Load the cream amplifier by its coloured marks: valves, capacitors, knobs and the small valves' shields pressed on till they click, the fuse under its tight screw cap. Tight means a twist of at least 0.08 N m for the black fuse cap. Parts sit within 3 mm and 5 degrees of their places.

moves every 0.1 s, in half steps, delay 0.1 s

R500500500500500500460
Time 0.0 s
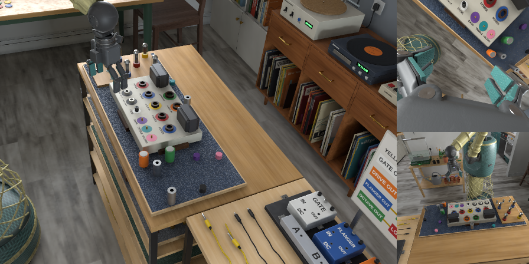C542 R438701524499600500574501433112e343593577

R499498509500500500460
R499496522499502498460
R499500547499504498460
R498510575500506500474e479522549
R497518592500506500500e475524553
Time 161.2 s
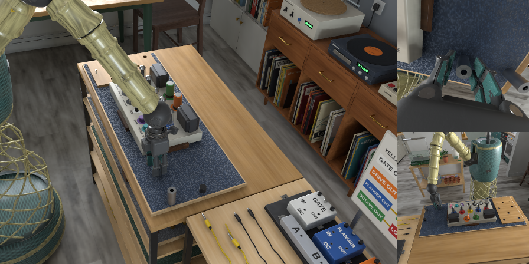C542 R482761490500600500544500410034e407609495

R498498501
hold
hold
R499482503
R498464507
R488442527
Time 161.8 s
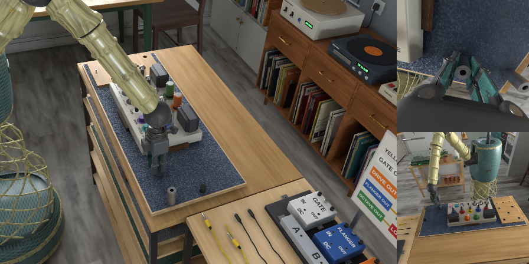C542 R482760490500600500544500410025e406608495

R477430552
R470434573
R465446585
R463458592
R463464597
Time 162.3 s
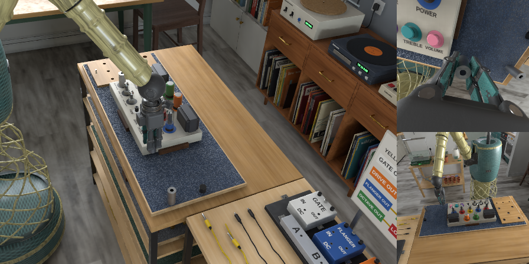C542 R475743505501600500544499410025e394597505

R463470597
R461472597
R461476599
R460480600
R460480602
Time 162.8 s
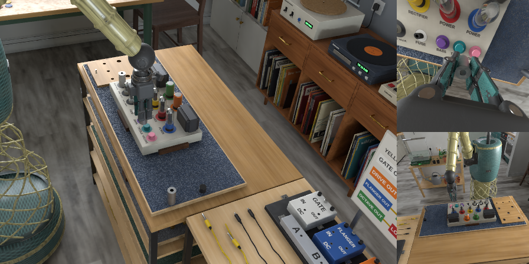C542 R465735531501600499544499410025e383589522

R460480602
R460482602
R460484600
R461484599
R462486601e464496556
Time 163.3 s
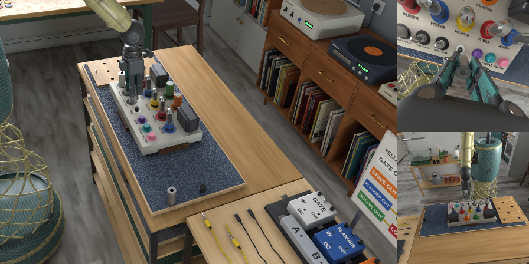C542 R454730559501600499544499410025e372586539

R460488602e464500556
R463492597e470502550
R470504575e485504539
R480516549e500506525
R493522523e511508513
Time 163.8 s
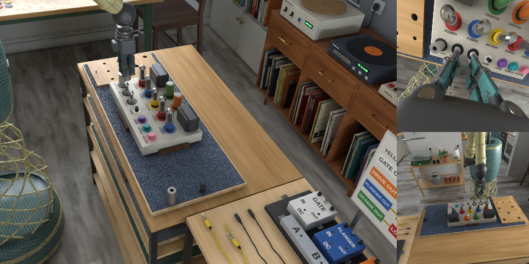C542 R444728584501600499544499410025e363586554

R498522507
R500514500
hold
hold
R501516502
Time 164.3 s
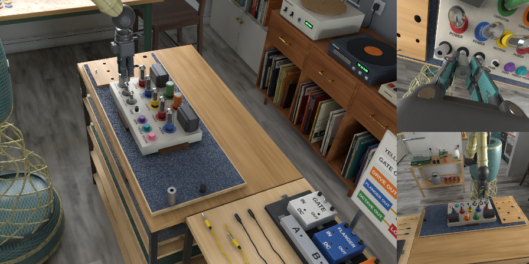C542 R443732587500600500544500410025e365587556

R501532502
R503544501
R500546500
R498542501
R500532500
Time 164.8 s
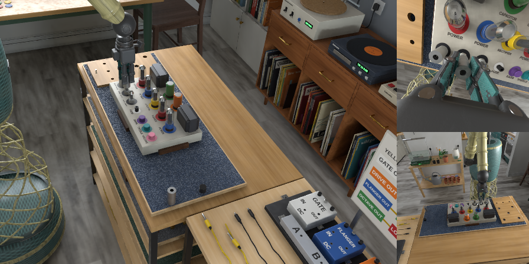C542 R443741587500600500544500410025e371591559

R497520499
R496510499
R499504503
R499502504
R503500503
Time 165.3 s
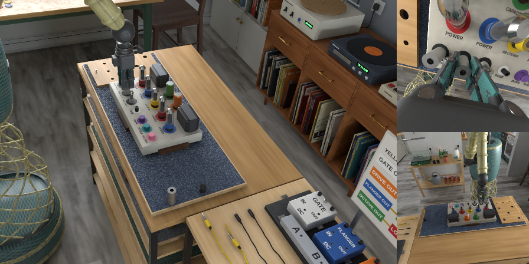C542 R443746587501600500544500410025e374593561

R504500501
R504500499
R501500496
R497500497
R496500499
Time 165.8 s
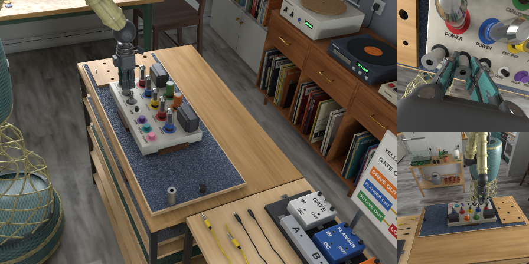C542 R443747587500600500544500410025e375593560

R499502503
R501504502
R501514502
R500522500
R500524500
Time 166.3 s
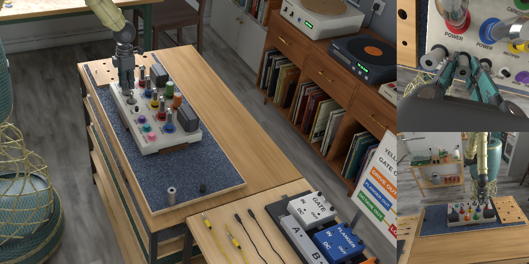C542 R443748587500600500544500410025e376594561

R501530502
R501532502
hold
hold
hold
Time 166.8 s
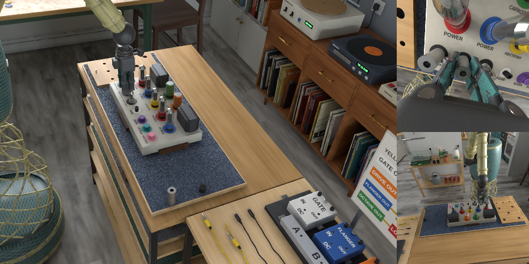C542 R443749587500600500544500410025e377594561

R501512502
R501502502501500502516
R501500502
hold
hold
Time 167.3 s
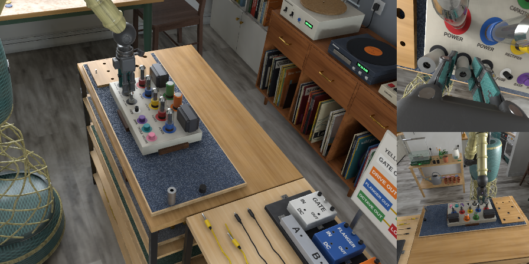C542 R443749588500600500544500410041e377594561

hold
hold
R500484500
R499464498
R500436494
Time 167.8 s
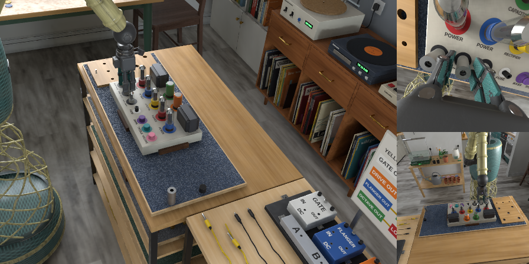C542 R443747588500600500544500410041e376594560

R505420484500500500504
R517436456
R529464429
R540490411500500500500e518494452
R542506404e528502453
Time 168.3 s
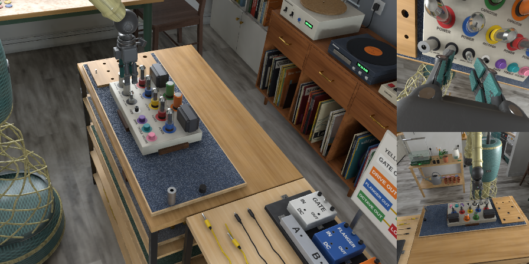C542 R448732576500600500544500410045e369587550

R540510404
R541510402
R540512400
R540512400
R541510402
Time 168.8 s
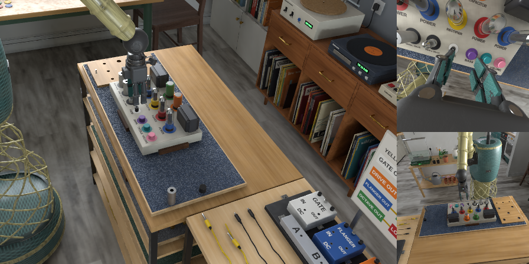C542 R459735548500600501544501410045e378588534

R541510402
R541510402
R539512403
R539510403497500499500
R539510403
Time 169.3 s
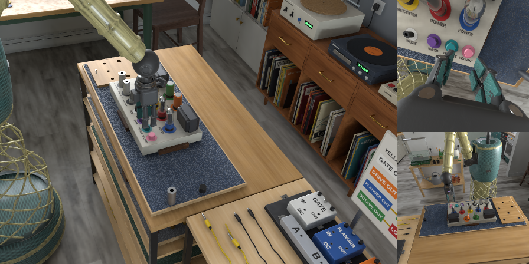C542 R470738521500600501544501410045e387592516

R541510402
R541510402
R541510402
R539510403
R539510403
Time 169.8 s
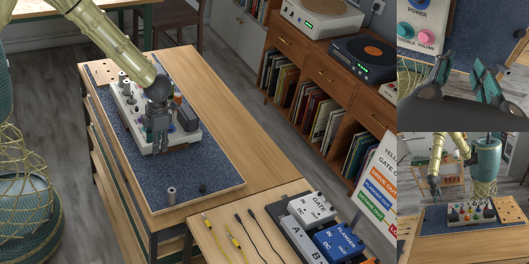C542 R482741494500600501544501410045e394598499

R540510404
R540510404
R540512404
R533520417
R527530436
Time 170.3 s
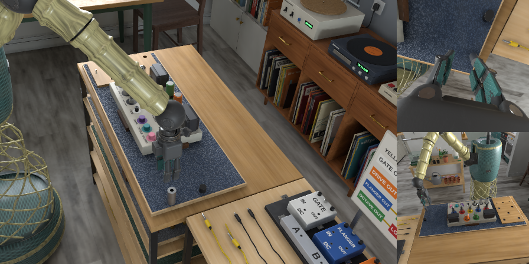C542 R493744467500600501544501410045e401608483

R514530466
R503524491
R499510503
R497502505
hold
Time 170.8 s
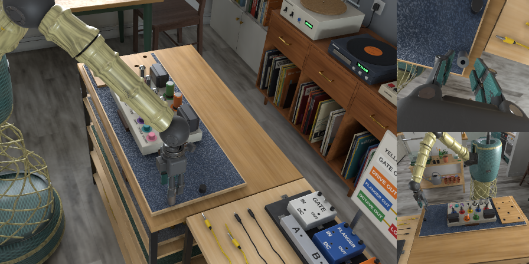C542 R496750460500600500544500410045e406614477

hold
R500508500
R499518503
R499532503
R499542503
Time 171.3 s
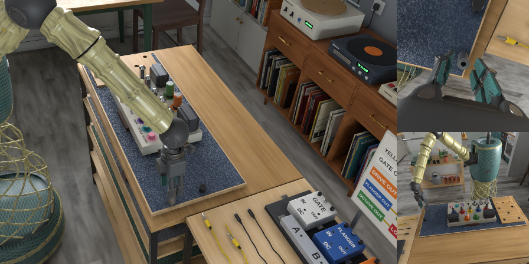C542 R496753460500600500544500410045e407615478

R501536502
R499522503
R499508503
hold
hold
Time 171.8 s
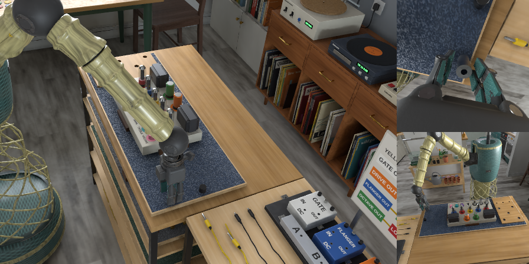C542 R496761461500600500544500410045e410619477

R500498500500500500468
hold
hold
hold
hold
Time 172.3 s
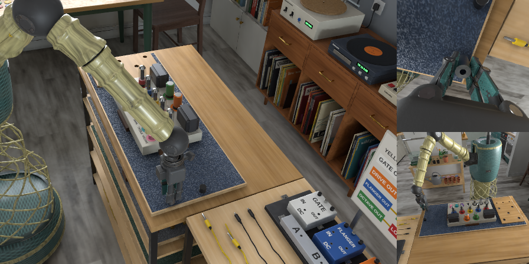C542 R496760460500600500544500410025e410619477

hold
R497484503
R495470510
R484456535
R474452561
R468454580
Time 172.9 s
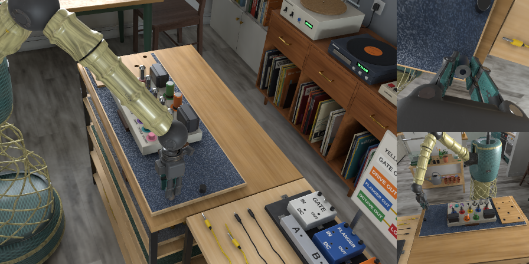C542 R494755464500600500544500410025e407615479

R462464589
R463472590
R463476590
R461476593
R462476595
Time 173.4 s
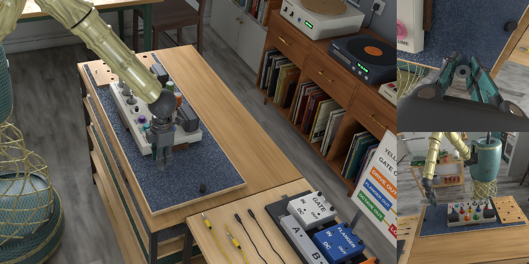C542 R485746487500600500544499410025e399603495

R461476593
R461478593
R461478593
R463478592
R461476593
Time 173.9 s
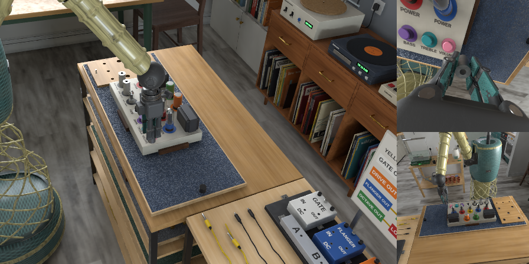C542 R474739513500600499544499410025e391594511

R461476593
R463478592
R463478592
R463478592
R461478593
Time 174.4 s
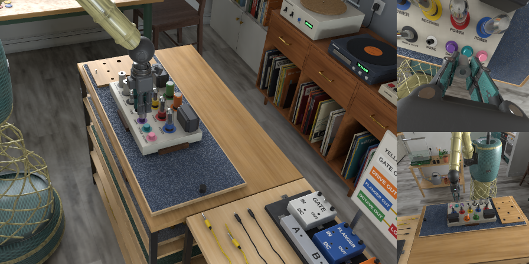C542 R464733538500600499544499410025e381589527

R461478593
R462480595
R463484592
R466490587
R475504563
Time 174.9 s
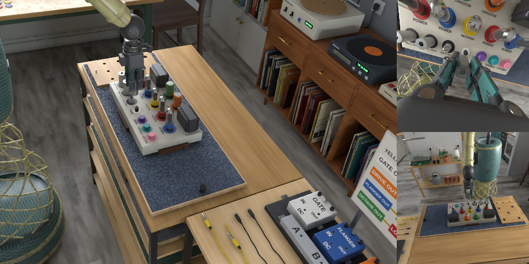C542 R453728564500600499544499410025e370586542

R485518537
R495524516
R499522504e514506510
R498512501e508504506
R498504501e503502501
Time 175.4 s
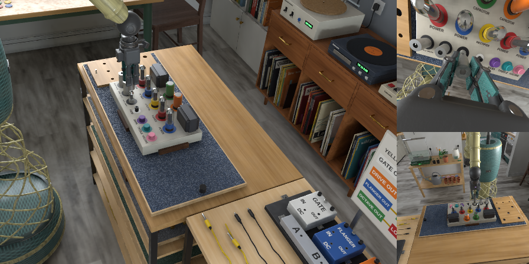C542 R449732574500600500544500410025e370587548

Re500502500
hold
R500502500
R500512500
R500524500
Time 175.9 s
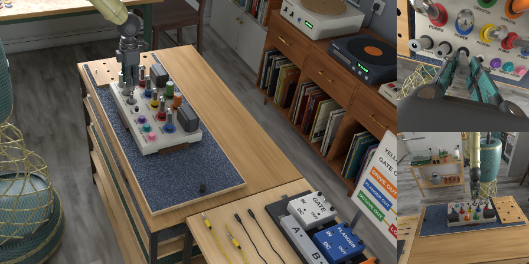C542 R449733574500600500544500410025e370587549

R502538499
R503546501
R501542502
R498530501
R496520499
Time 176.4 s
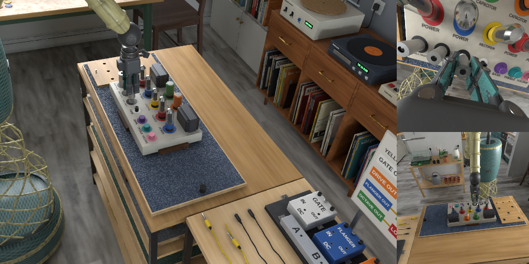C542 R449743574500600500544500410025e377591551

R496510499
R499504503
R499502504
R503500503
R504500501
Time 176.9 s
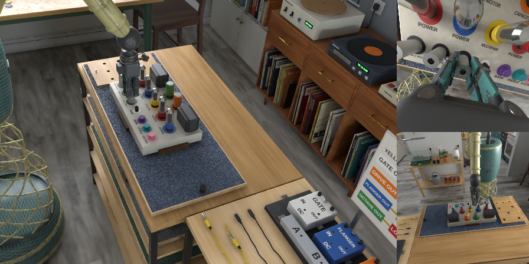C542 R449746574500600499544499410025e379592552

R503500497
R501500496
R497500497
R494500500
R496502501
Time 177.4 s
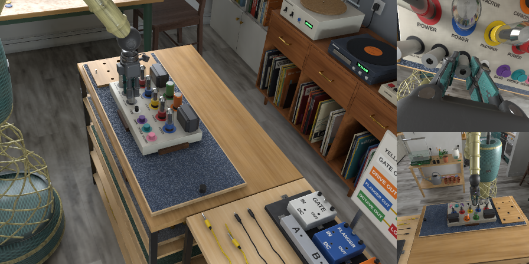C542 R449746574500600500544500410025e380592551

R501504502
R503514501
R501522502
R500524500
R500530500
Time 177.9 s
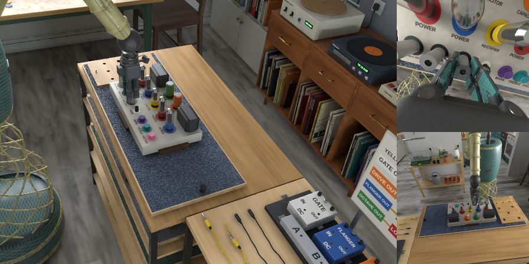C542 R449748574500600500544500410025e381593552

R500532500
hold
hold
hold
R500510500
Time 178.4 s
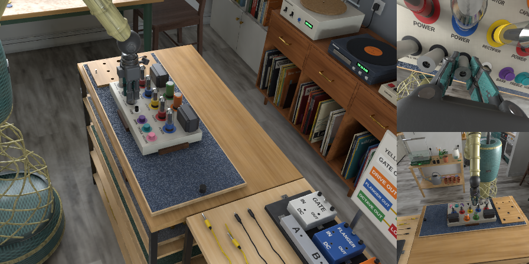C542 R449750574500600500544500410025e383594552

R500502500500500500516
hold
R498500501
hold
hold
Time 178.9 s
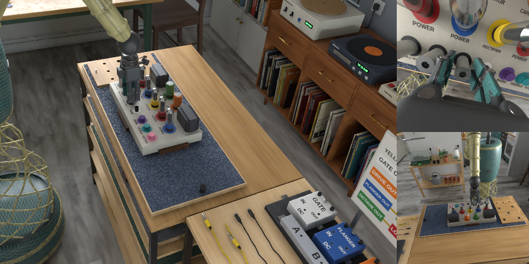C542 R449750574500600500544500410041e382594552

hold
hold
R500486500
R501468502
R497440503
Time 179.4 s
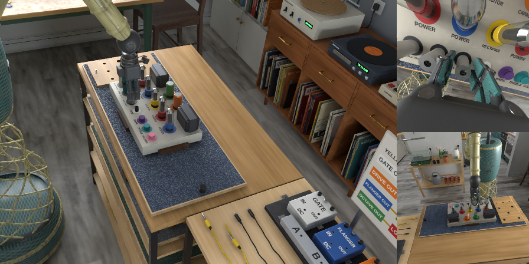C542 R449747574500600500544500410041e381593552

R492420507500500500481
R484412522
R473420539e429474513
R459452560e437484532
R449484576
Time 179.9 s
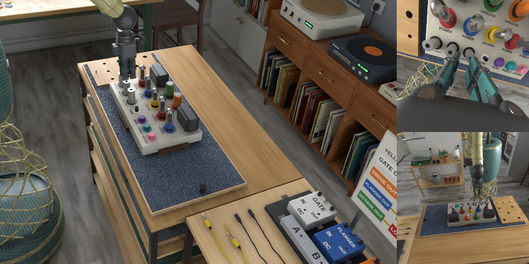C542 R445727580501600500544500410022e365585550

R444514580
R444532578
R446542577501500502500e500514538
R446544577e514514523
R447544575e522512516
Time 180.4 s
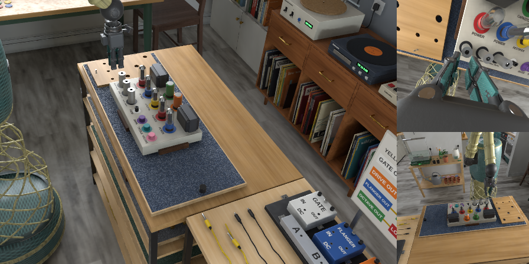C542 R429733602501600499544499410022e356587563

R447544575e527514516
R445546575e534518514
R446546577e534520520
R447546575e535524524
R448548572e539528527
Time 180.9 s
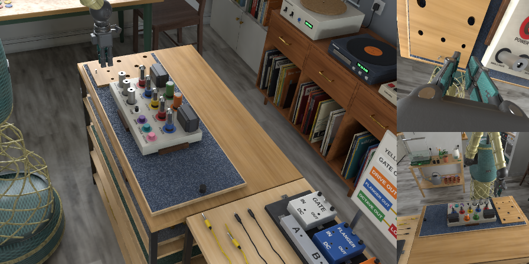C542 R415745622501600499544499410022e362591569

R457550561e535530530
R467546547e533528529
R481538525
R494526506503500501500
R499512498
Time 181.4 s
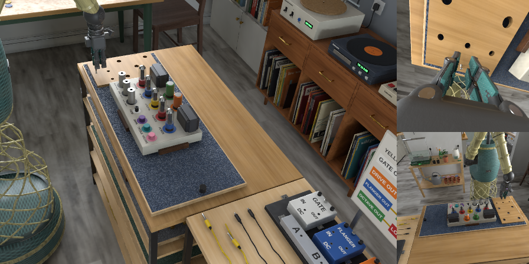C542 R406757635500600499544499410022e370599578

hold
R500500500
hold
R500502500
R502510499e511506503
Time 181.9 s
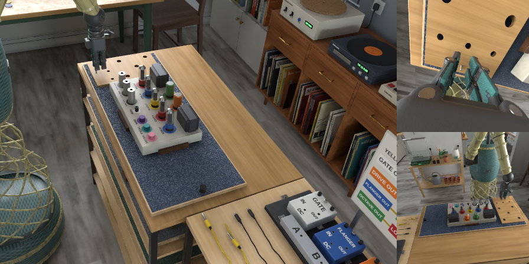C542 R406758635500600500544500410022e371599578

R504520499e520512504
R504526499e523516505
R500524500e521514506
R498512501e511508503
hold
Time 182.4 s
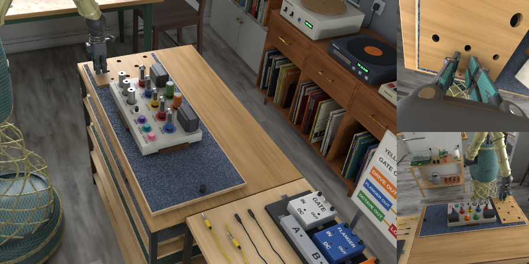C542 R406763634500600500544500410022e376602579

R500500500
R500500500500500500478
R500500500
hold
hold
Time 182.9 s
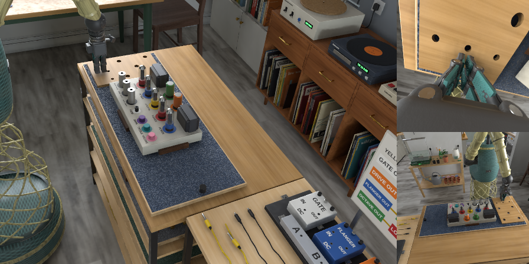C542 R406763634500600500544500410005e377603579

hold
hold
R500486500
R500468500
R504444492
R511426482
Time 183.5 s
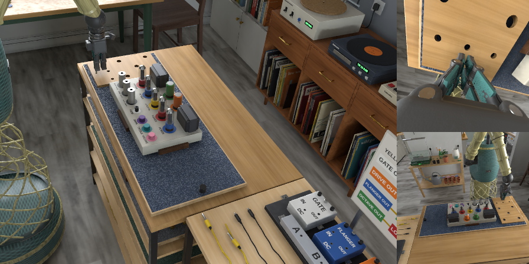C542 R407758634500600500544500410005e375601577

R526424464
R540432444
R552448430
R558462422
R560472421
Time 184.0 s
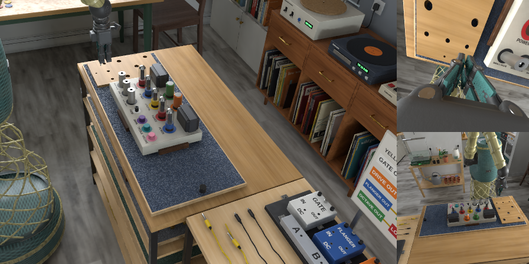C542 R417741620500600501544501410005e374591557

R559480419e521492432
R561484416e521496432
R563484416e520498434
R563482416e516498435
R561482416e515500436
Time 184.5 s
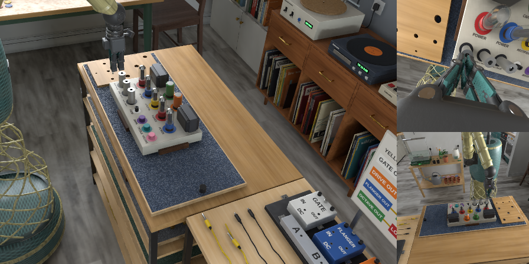C542 R434735597499600501544501410005e380589536

R561484416e513502439
R563486416e514506441
R563490418e516508442
R561496418e520512445
R558514422e527516455
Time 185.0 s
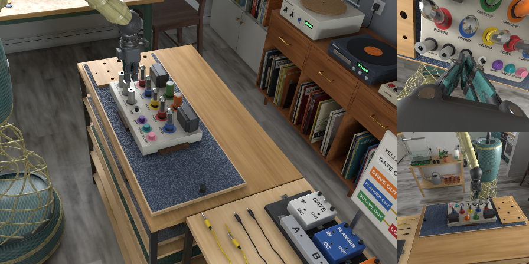C542 R451731574499600501544501410005e385591517

R551532432e534522470
R534544457e533522491
R515544482e528518508
R503536497e520512516
R498526501e513508515
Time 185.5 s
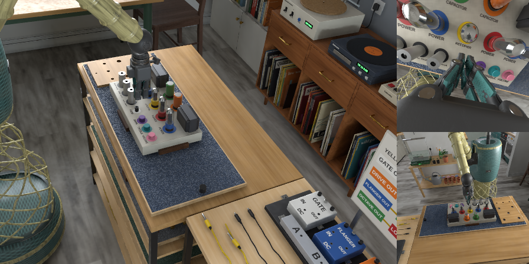C542 R460741562499600500544501410005e394596510

R498514501e507504508
R500504500e503502501
hold
hold
hold
hold
